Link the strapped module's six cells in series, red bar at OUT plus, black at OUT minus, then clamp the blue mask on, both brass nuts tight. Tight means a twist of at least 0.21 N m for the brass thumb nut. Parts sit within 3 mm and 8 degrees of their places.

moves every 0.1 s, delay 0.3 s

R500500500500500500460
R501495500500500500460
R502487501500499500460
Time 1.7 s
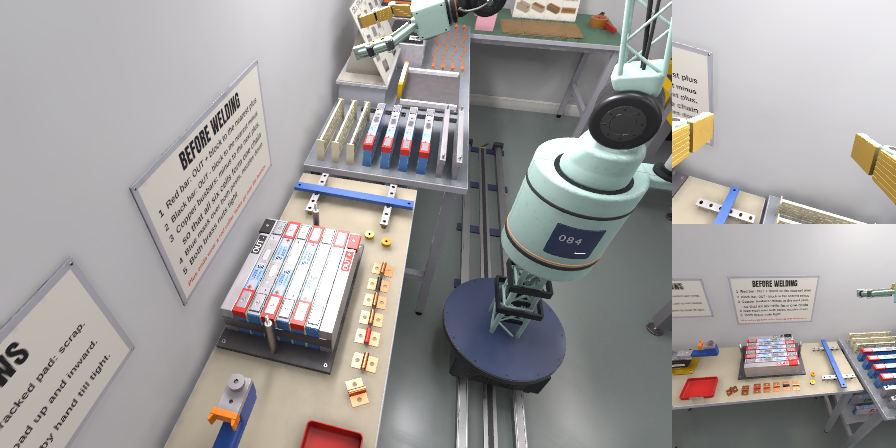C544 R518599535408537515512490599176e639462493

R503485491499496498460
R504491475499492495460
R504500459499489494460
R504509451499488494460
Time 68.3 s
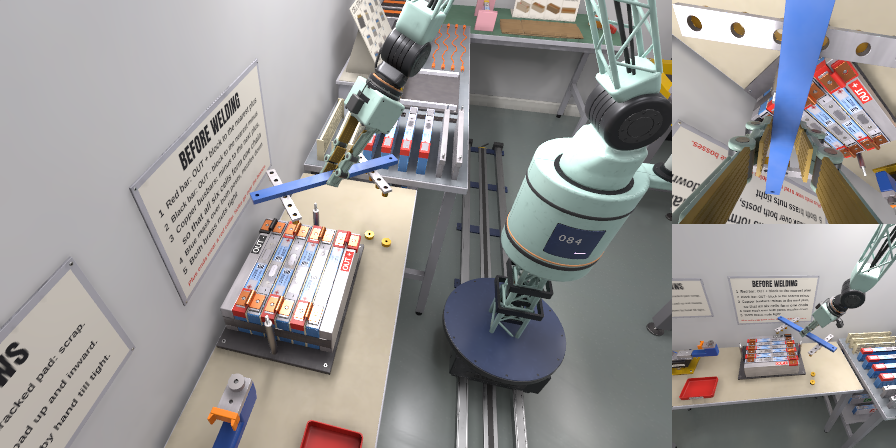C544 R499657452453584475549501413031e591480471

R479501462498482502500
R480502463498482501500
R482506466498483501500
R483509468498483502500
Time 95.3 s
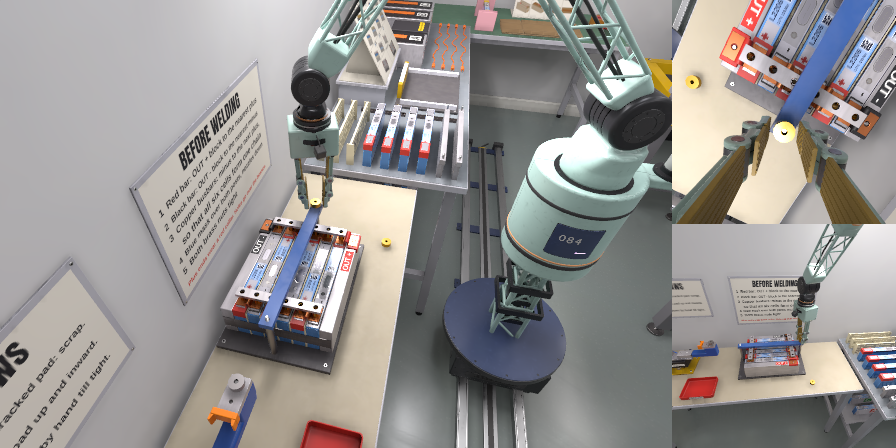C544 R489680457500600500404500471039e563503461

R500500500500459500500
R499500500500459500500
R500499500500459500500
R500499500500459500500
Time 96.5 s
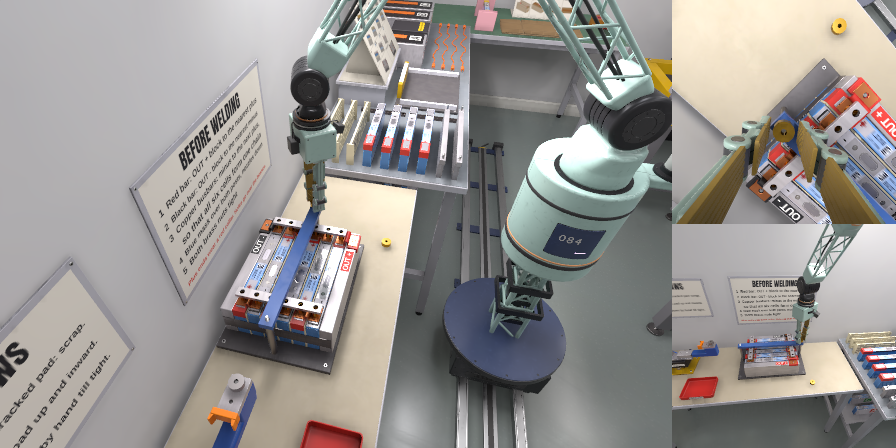C544 R489680457500600500554500416039e563503461

R500500500500459500500
R500500500500459500500
R500500500500459500500
R500500500500459500500
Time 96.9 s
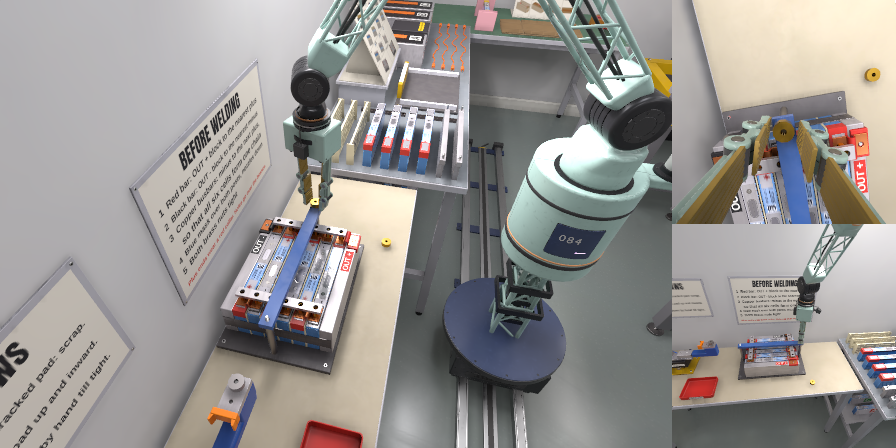C544 R489680457500600500595500469039e563503461

R500500500500459500500
R500500500500459500500
R500500500500459500500
R500500500500459500500
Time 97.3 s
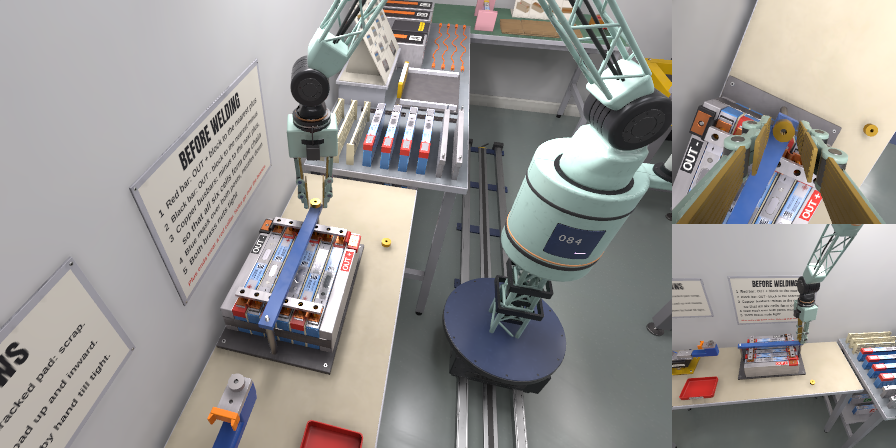C544 R489680457500600500598500522039e563503461

R500500500500459500500
R500500500500458500500
R500500500500458500500
R500500500500464500500
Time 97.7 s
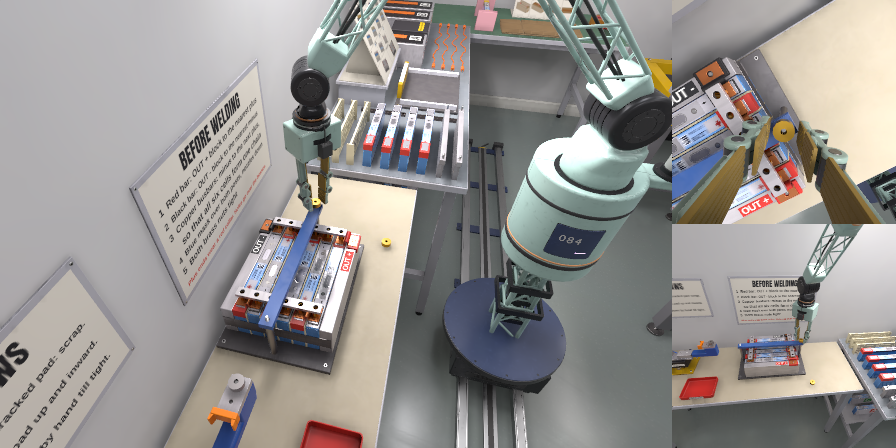C544 R489680457500600500561500579039e563503461

R500500500500480500500
hold
R500500500500500500500
R500500500500500500461
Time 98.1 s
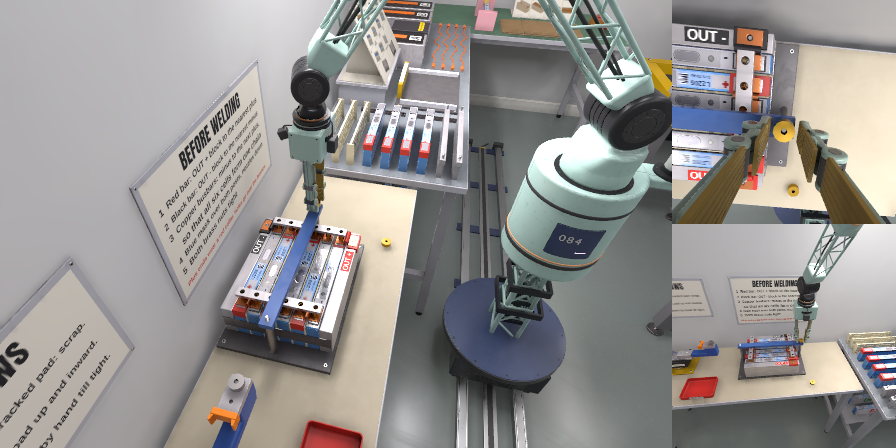C544 R489680457500600500518500598039e563503461

hold
hold
hold
hold
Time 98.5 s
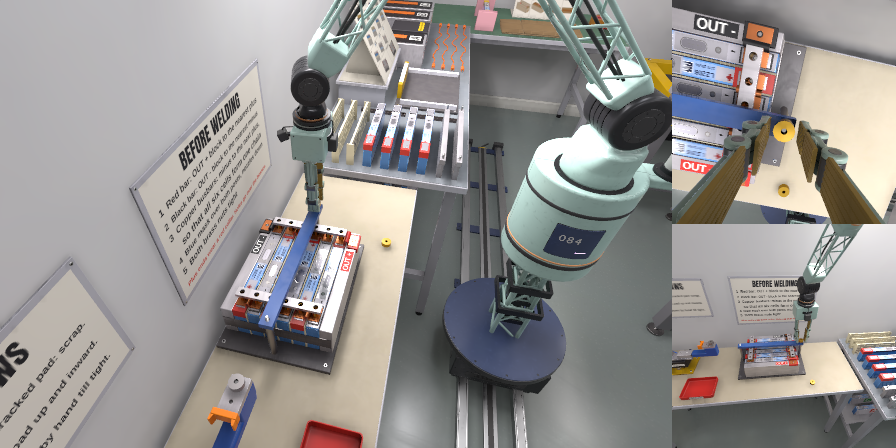C544 R489680457500600500516500599038e563503461

hold
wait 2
R500500500500517500500
R500500500500535500500
R500500500500542500500
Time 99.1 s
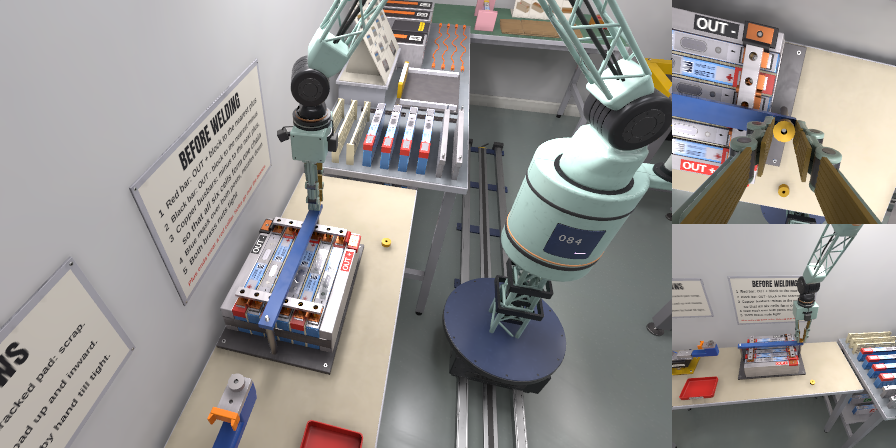C544 R489680457500600500516500599028e563503461

R500500500500541500500
R500500500500541500500
R500500500500541500500
R500500500500541500500
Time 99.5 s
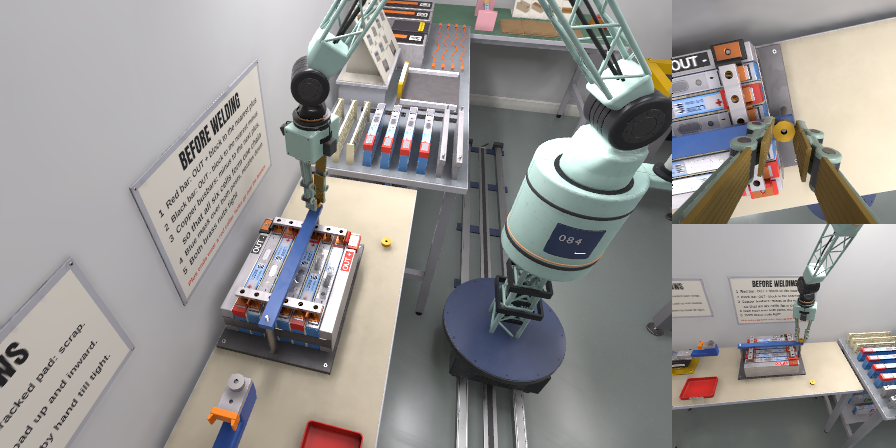C544 R489680457500600500566500575028e563503461

R500500500500541500500
R500500501500542500500
R500500501500542500500
R500500501500541500500
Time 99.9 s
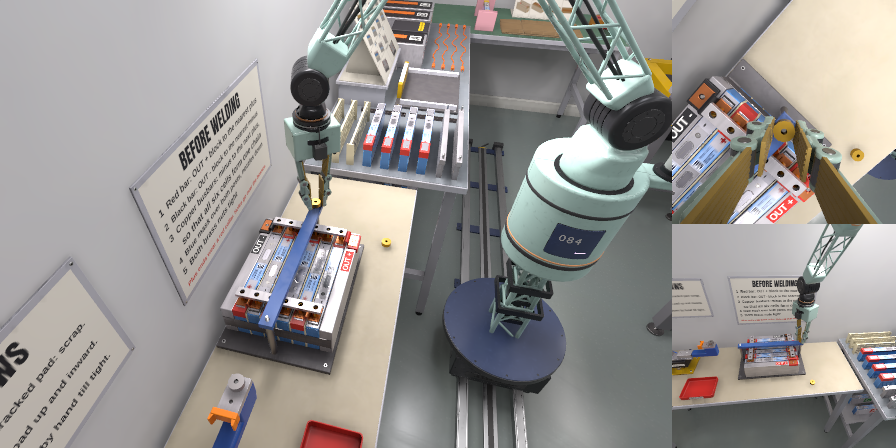C544 R489680457500600500599500517028e563503461

R500500500500541500500
R501500500500541500500
R501500500500541500500
R501500501500541500500
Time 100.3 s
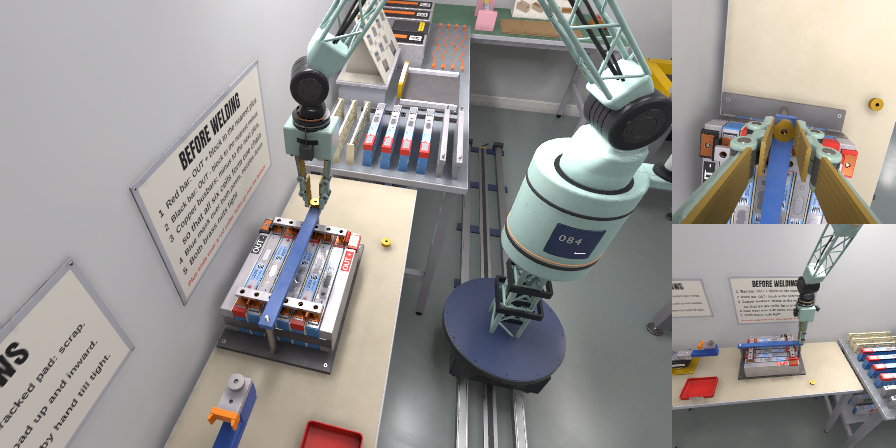C544 R489680457500600500593500463028e563503461

R501500501500541500500
R501500500500541500500
R501500500500542500500
R501500500500542499500
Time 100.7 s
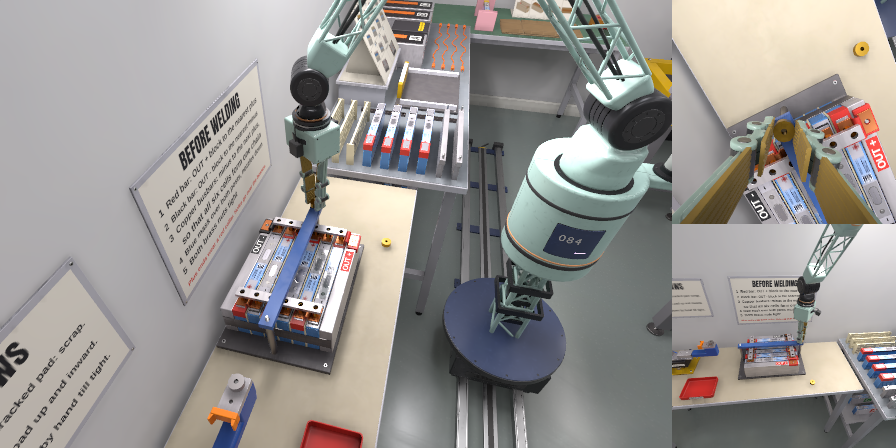C544 R489680457500600500555500417028e563503461

R501500500500541499500
R501500500500541500500
R501500500500541500500
R501500500500541500500
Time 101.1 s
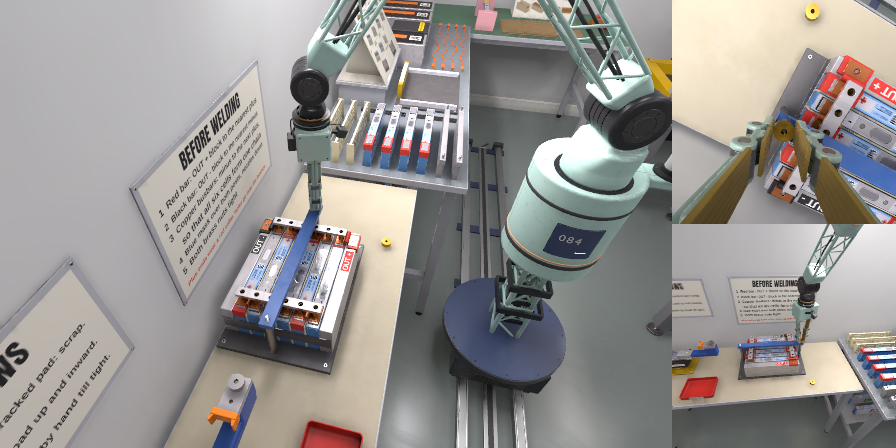C544 R489680458500600500497500400028e563503461

R501500500500541499500
R501500500500541500500
R501500500500541500500
R501500500500542500500
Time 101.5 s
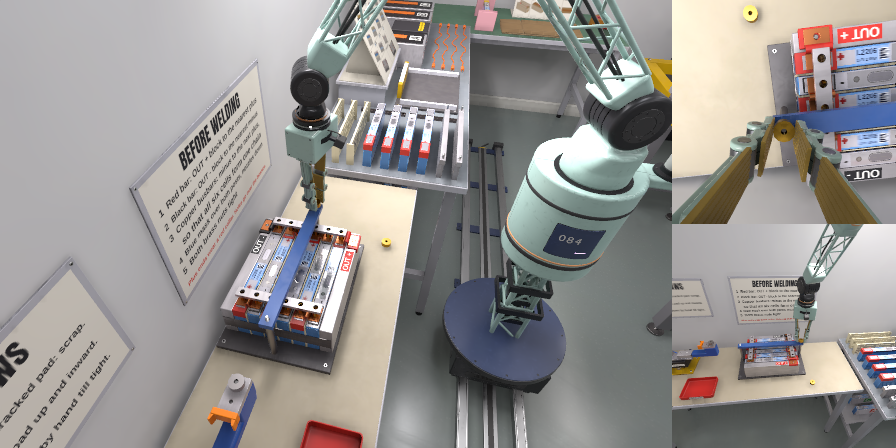C544 R489680458500600500440500420028e563503461

R501500500499541500500
R501500500499541500500
R501500500500541500500
R500500499500541500500
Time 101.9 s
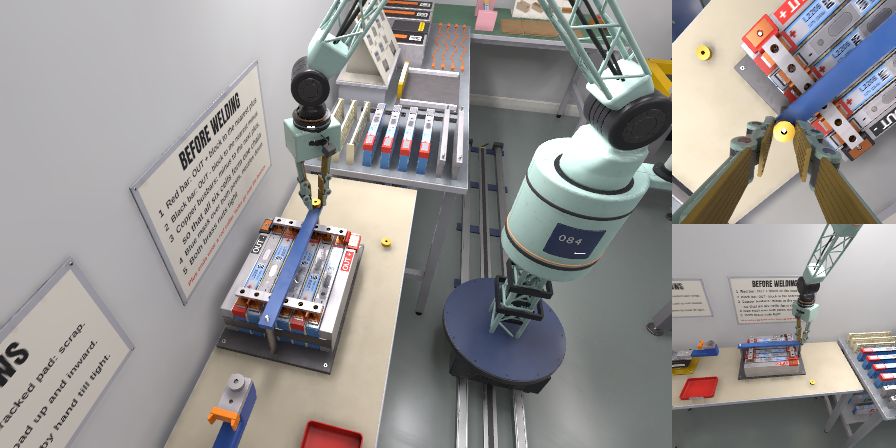C544 R489680458500600500405500470028e563503461

R500500499500541500500
R500500500499541500500
R500500500499541500500
R500500500500542500500
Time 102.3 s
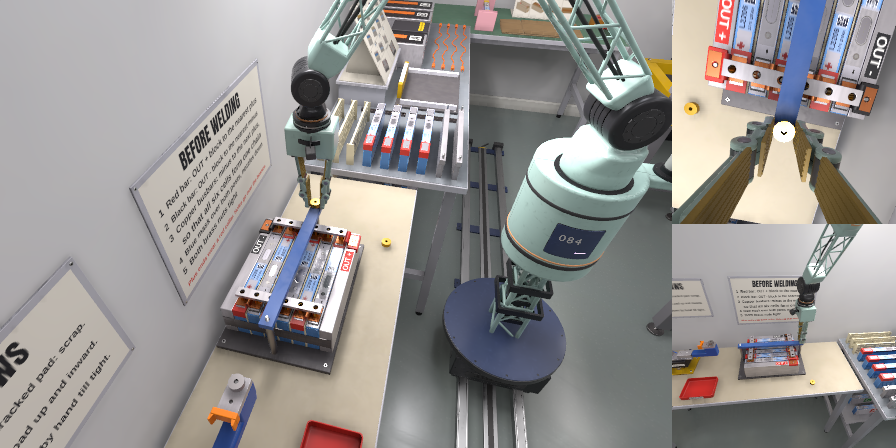C544 R489680458500600501405500530028e563503461

R500500500500542500500
R500500500500541500500
R500500500500536500515
R500500500500521500510
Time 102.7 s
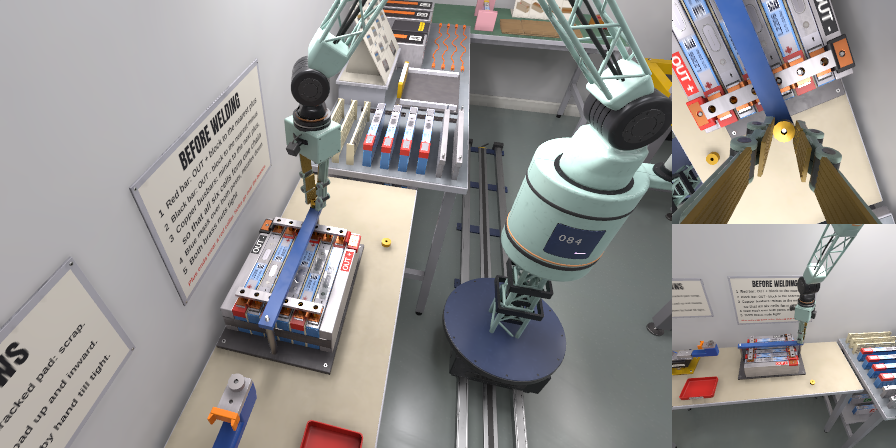C544 R489680458500600500439500580028e563503461

hold
R500500500
hold
hold
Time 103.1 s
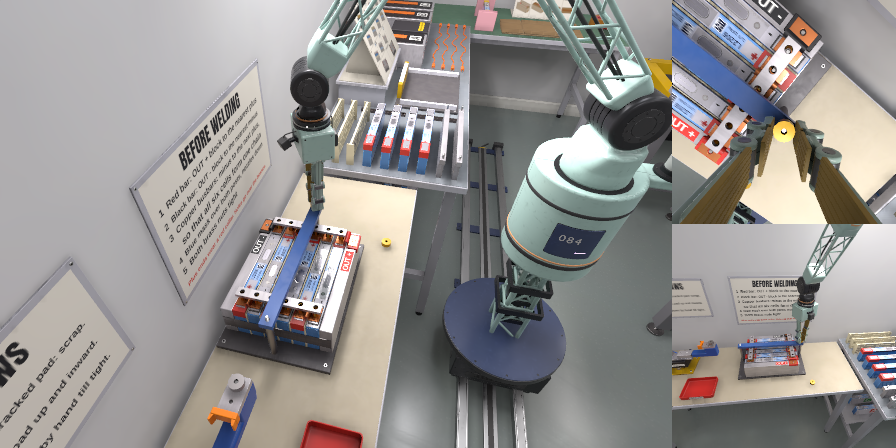C544 R489680458500600500470500595039e563503461

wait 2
R500500500500483500500
R500500500500466500500
R500500500500459500500
R500500500500458500500
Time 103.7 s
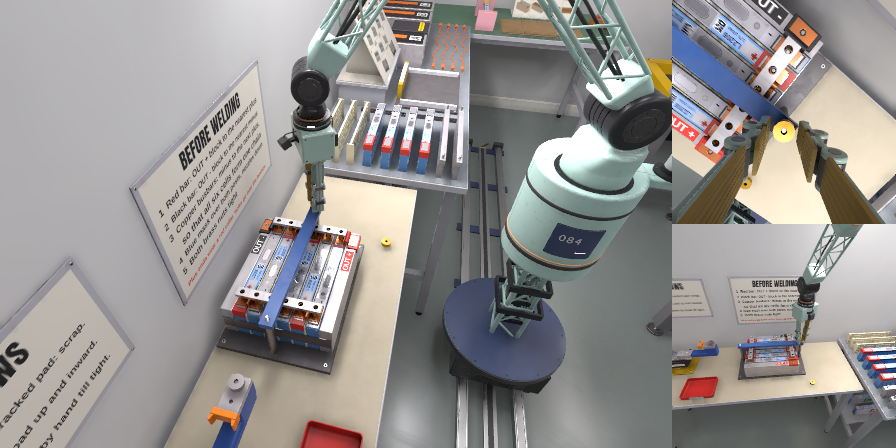C544 R489680458500600500467500594039e563503461

R500500500500459500500
R500500500500459500500
R500500500500459500500
R500500500500458500500
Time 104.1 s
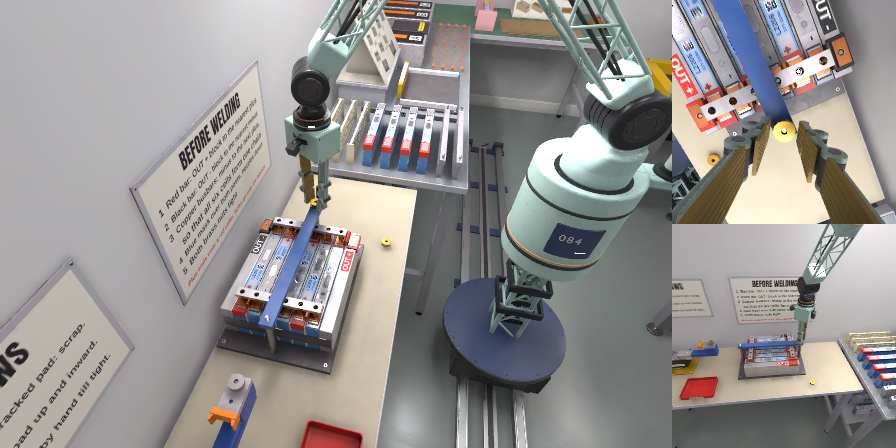C544 R489680458500600500419500559039e563503461

R500500500500459500500
R500500500500459499500
R500500500500459499500
R500500500500459500500
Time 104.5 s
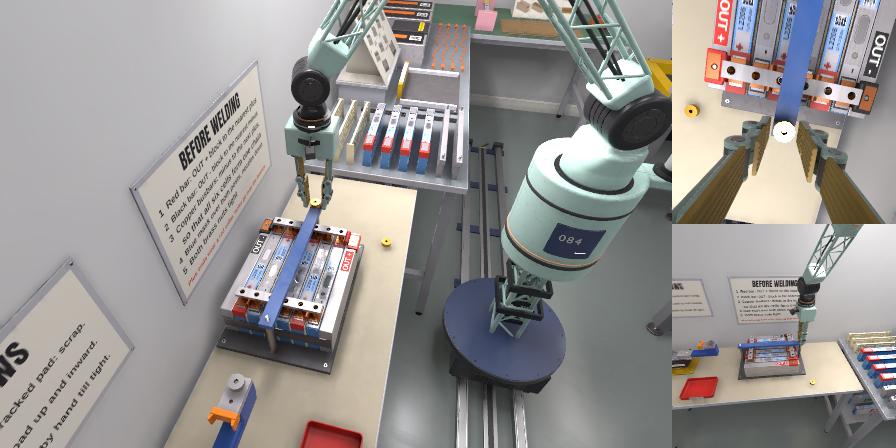C544 R489680458500600500400500501039e563503461

R500500500500459500500
R500500500500459500500
R499501500500459500500
R500500500500459500500
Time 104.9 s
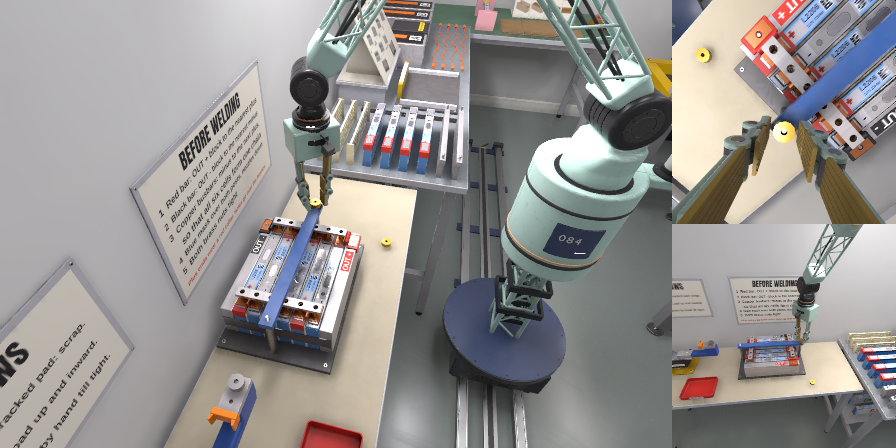C544 R489680458500600500422500438039e563503461

R500499500500458500500
R500500500500459500500
R500500500500459500500
R500500500500459500500
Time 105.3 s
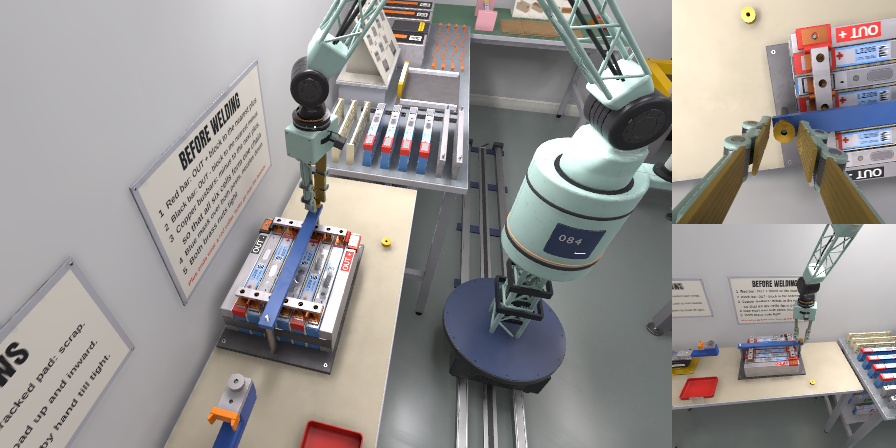C544 R489680458500600500465500406039e563503461

R500500500500459500500
R500500500500459500500
R500500500500459500500
R500500500500459500500
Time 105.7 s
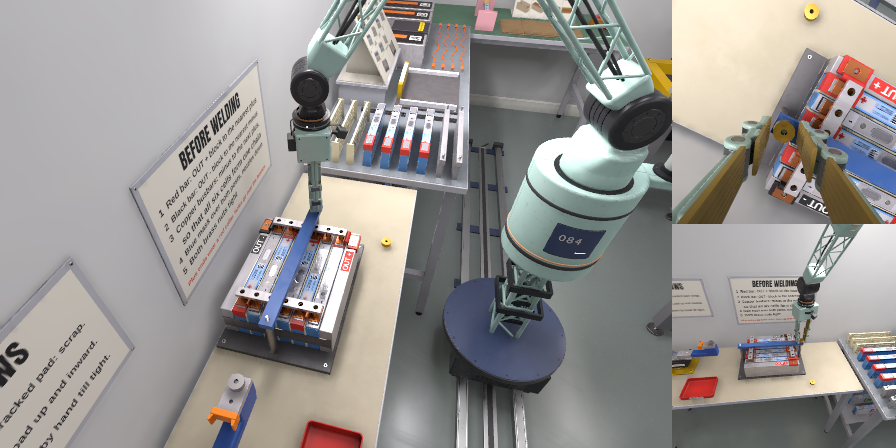C544 R489680458500600500525500403039e563503461

R500500500500459500500
R500500500500459500500
R500500500500459500500
R500500500500459500500
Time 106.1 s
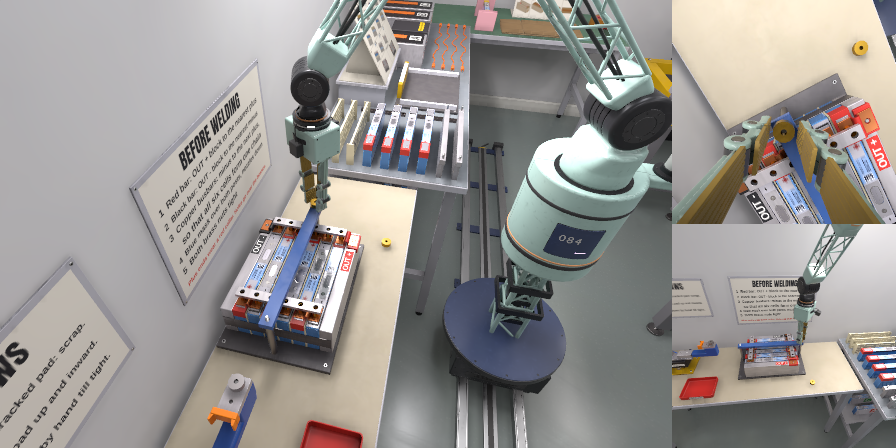C544 R489680458500600500576500436039e563503461

R500500500500459500500
R500500500500459500500
R500500500500459500500
R500500500500459500500
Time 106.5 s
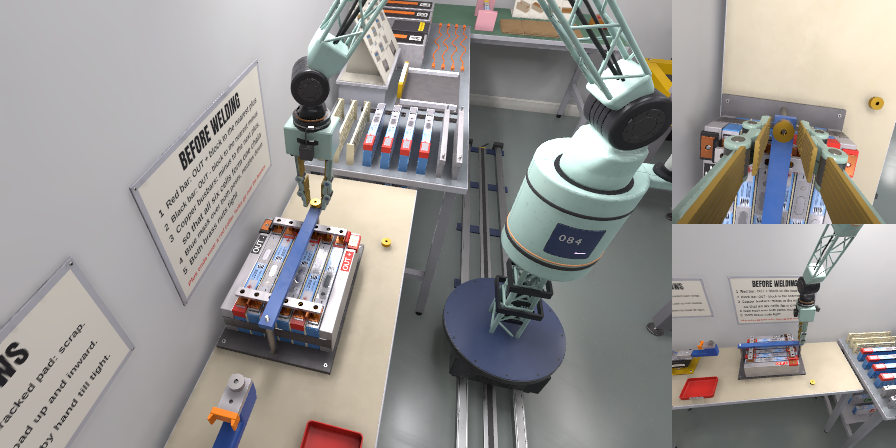C544 R489680458500600500600500491039e563503461

R500500500500459500500
R500500500500459500500
R500500500500459500500
R500500500500458500500
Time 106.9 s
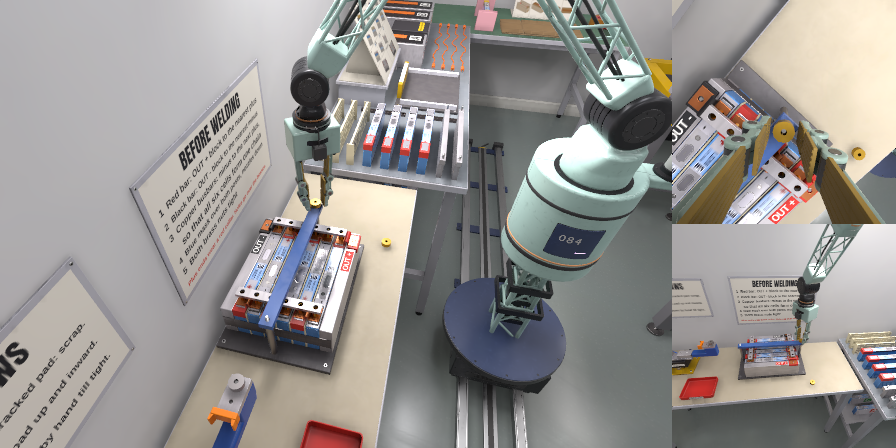C544 R489680458500600500586500550039e563503461

R500499500500459500500
R500500500500464500500
R500500500500479500500
hold
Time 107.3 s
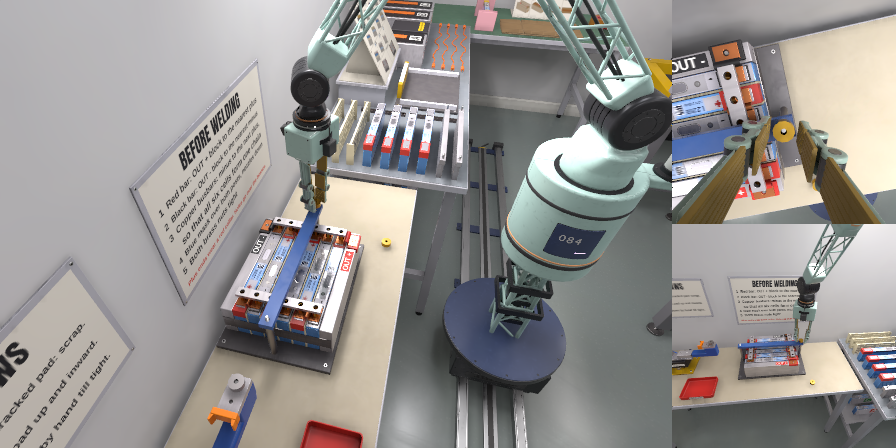C544 R489680458500600500541500591039e563503461

hold
R500500500500501500461
hold
hold
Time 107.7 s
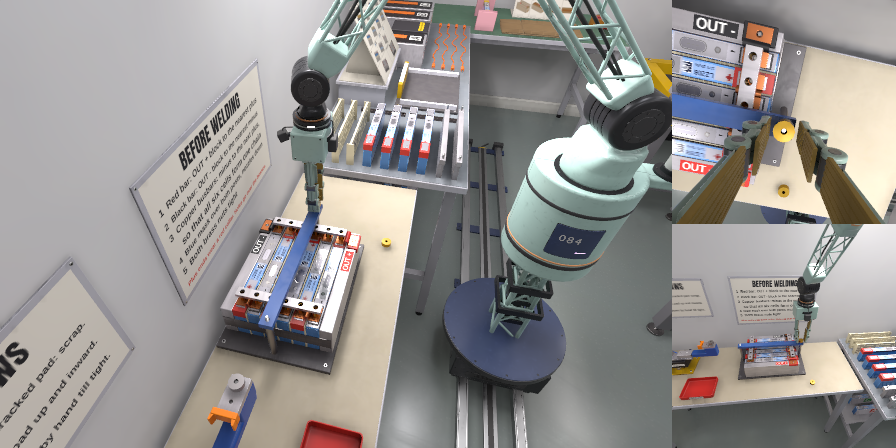C544 R489680458500600500516500599039e563503461

hold
hold
hold
hold
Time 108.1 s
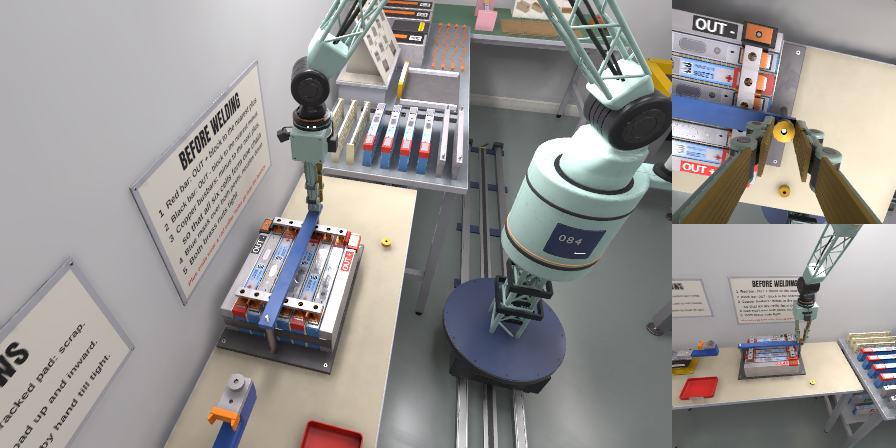C544 R489680458500600500517500599028e563503461

hold
R500500500500517500500
R500500500500534500500
R500500500500541500500
R500500500500541500500
R500500500500541500500
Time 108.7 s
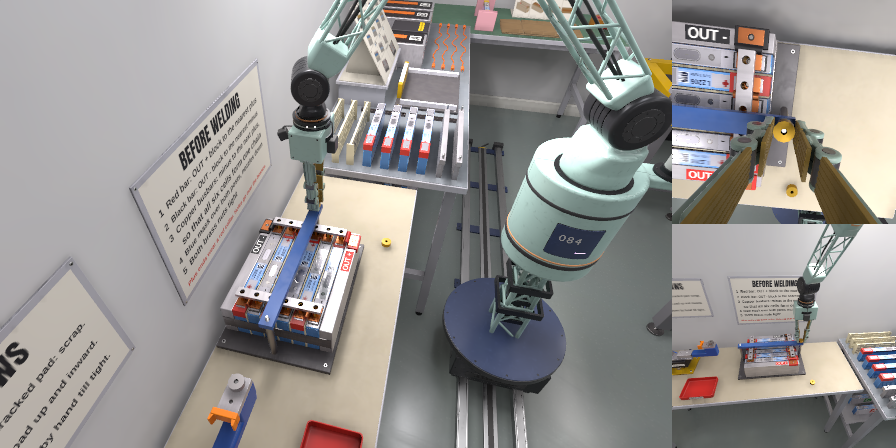C544 R489680457500600500547500588028e563503461

R500500500500541500500
R500500500500541500500
R500500500500541500500
R500500500500541500500
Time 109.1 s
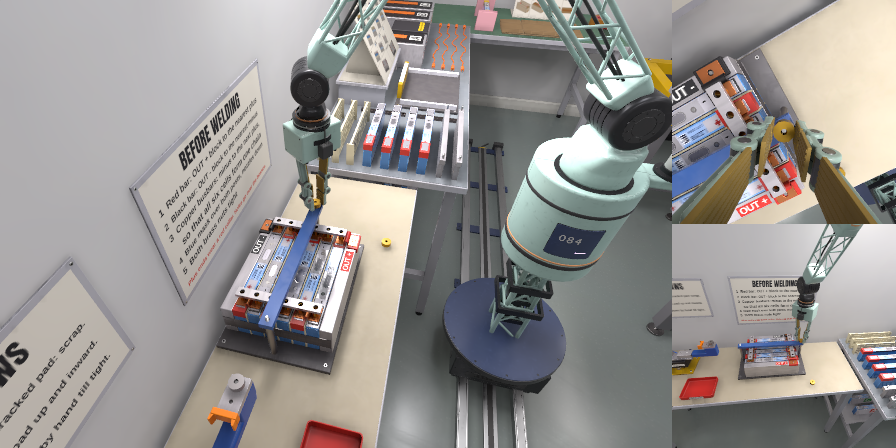C544 R489680457500600500585500552028e563503461

R500500500500541500500
R500500500500541500500
R501500500500542500500
R501500500500541500500
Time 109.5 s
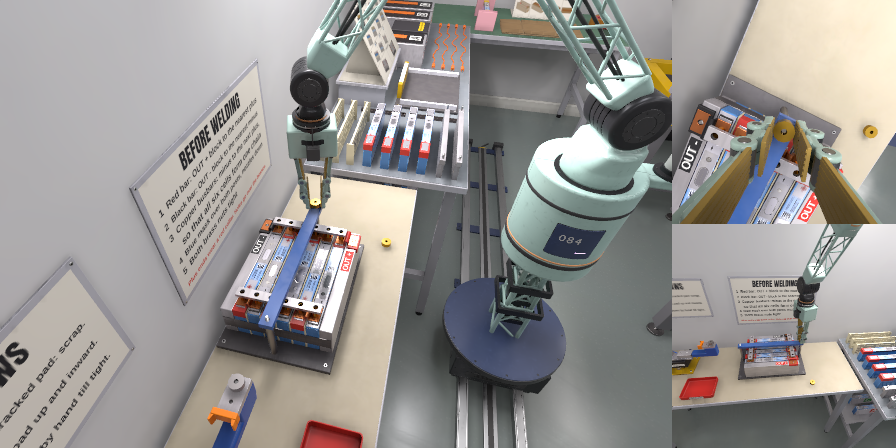C544 R489680457500600500600500494028e562504461

R501500500500541500500
R501500500500541500500
R501500500500541500500
R501500500500541500500
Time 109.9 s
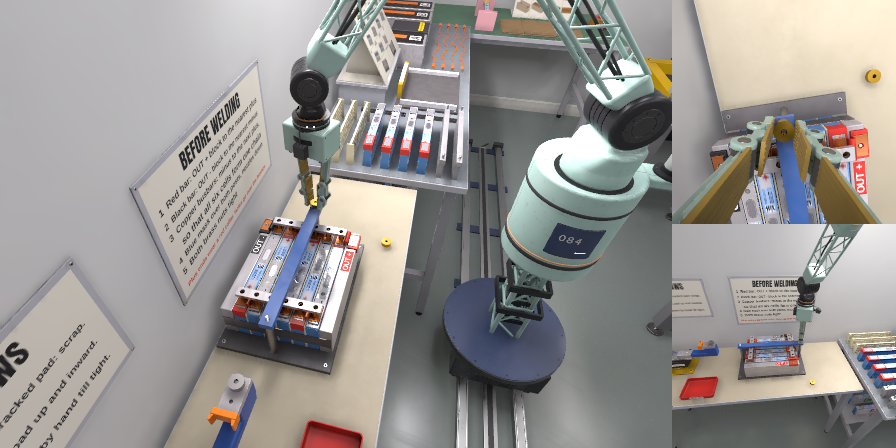C544 R489680457500600500573500431028e562503461

R501500500500541500500
R501500500500541500500
R501500500500541500500
R501500500500541499500
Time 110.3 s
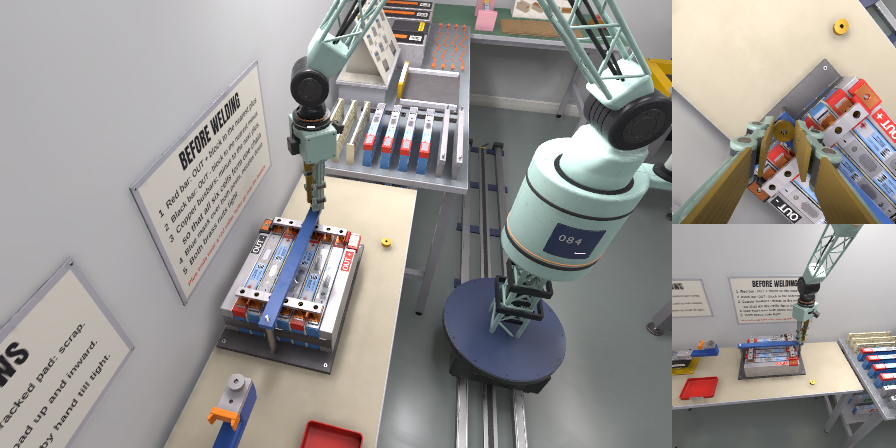C544 R489680458500600500528500404028e563503461

R501500500500541499500
R501500500500541500500
R501500500500542500500
R501500500500541500500
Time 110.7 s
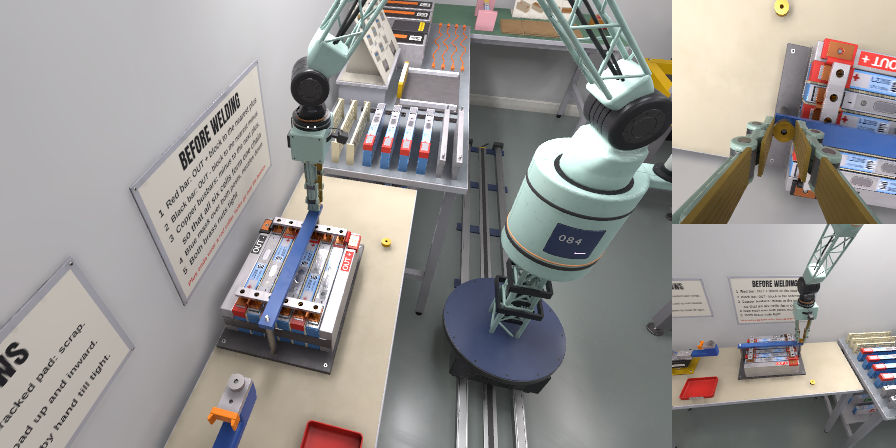C544 R489680458500600500467500405028e562504461

R501500500499541499500
R501500500500541500500
R501500500500541500500
R501500500500541500500
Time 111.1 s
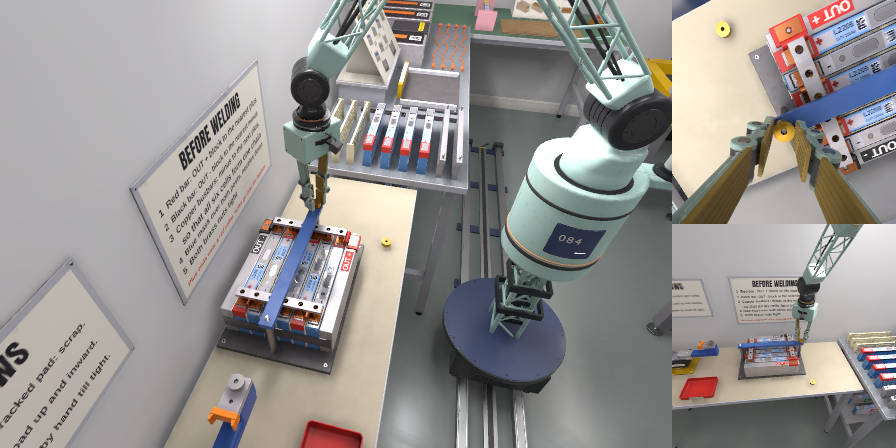C544 R489680458500600500419500442028e562503461

R500500500499541500500
R500500500500541500500
R500500500500541500500
R500500500500541500500
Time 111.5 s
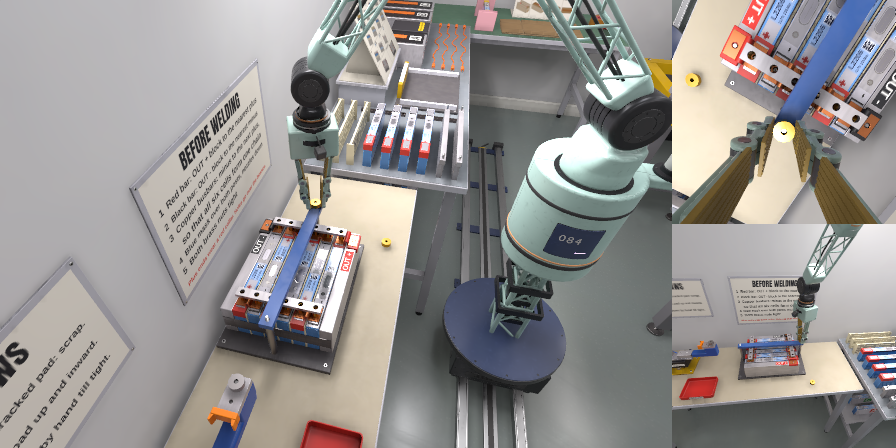C544 R489680458500600500400500499028e563503462

R500500500499541500500
R500500500500541500500
R500500500500541500500
R500500500500541500500
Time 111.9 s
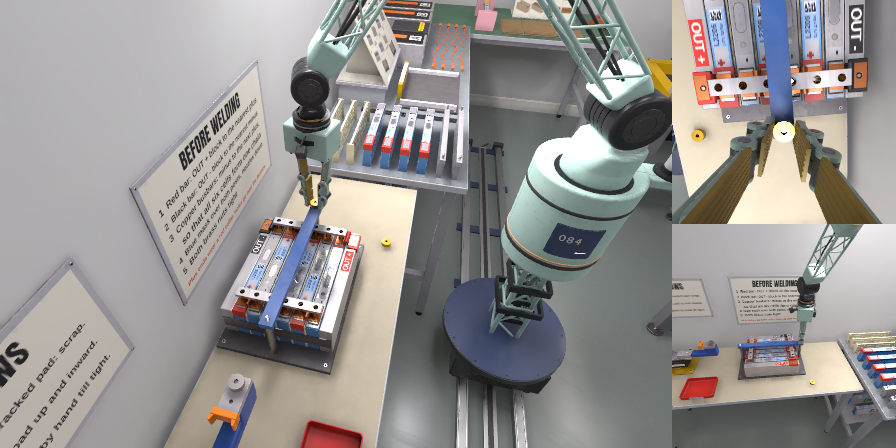C544 R489680458500600500418500557028e563503462

R500500500500536500515
R500500500500521500510
hold
hold
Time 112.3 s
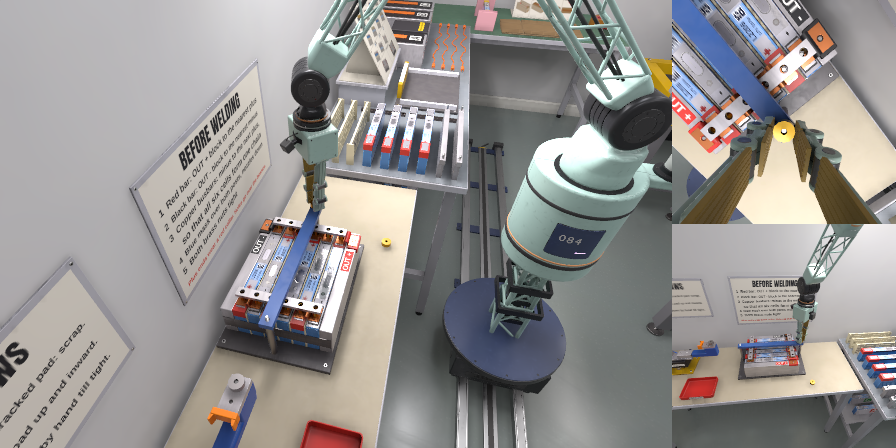C544 R489680458500600500463500593028e562503461

hold
hold
R500500500500483500500
R500500500500467500500
R500500500500459500500
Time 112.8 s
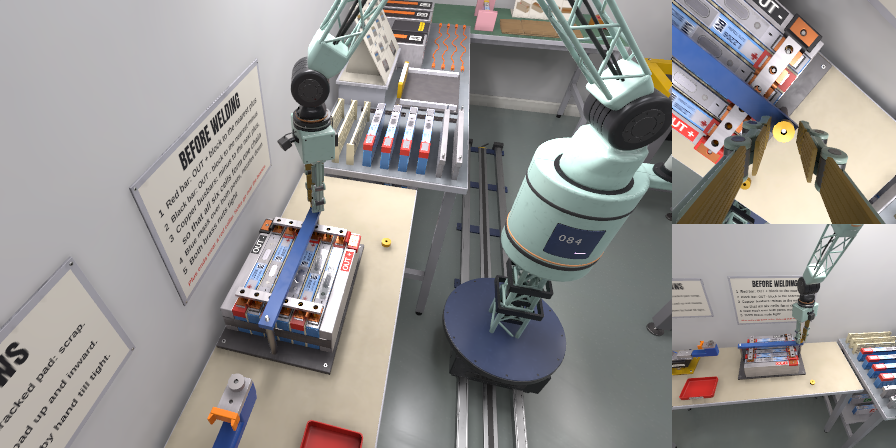C544 R489680458500600500468500595038e563503461

R500500500500459500500
R500500500500459500500
R500500500500460500500
R500500500500459500500
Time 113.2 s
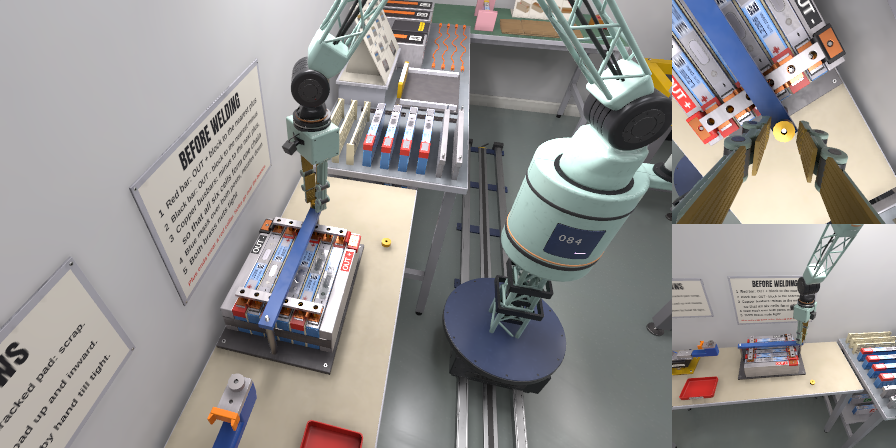C544 R489680458500600500424500565038e563503461

R500500500500459500500
R500500500500459500500
R500500500500460500500
R500500500500460500500
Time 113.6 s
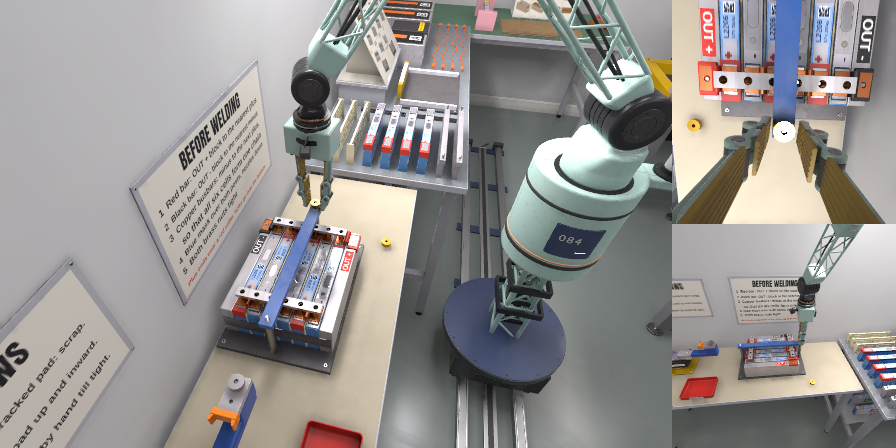C544 R489680458500600500401500517038e563503461

R500500500500459500500
R500500500500460500500
R500500500500460500500
R500500500500459500500
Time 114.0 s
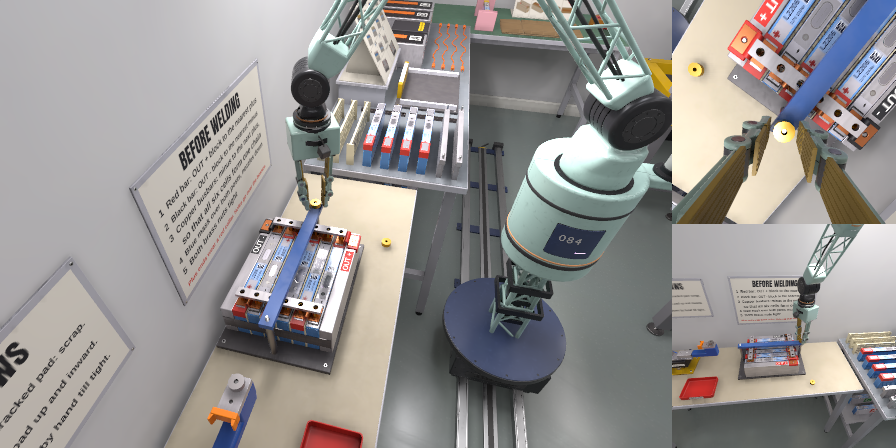C544 R489680458500600500409500458038e563503462

R500500500500459500500
R500500500501459500500
R500500500501460500500
R500500499500460500500
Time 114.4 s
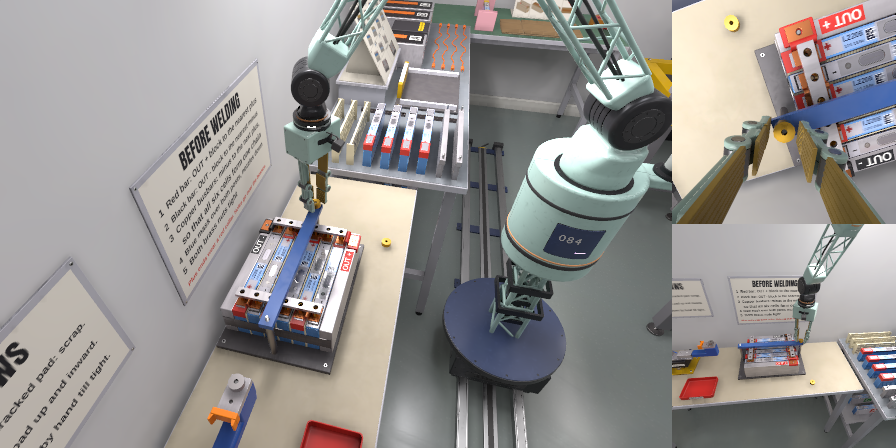C544 R489680458500600500449499414038e562503462

R500500500500459500500
R500500500500459500500
R500500500500459500500
R500500500500460500500
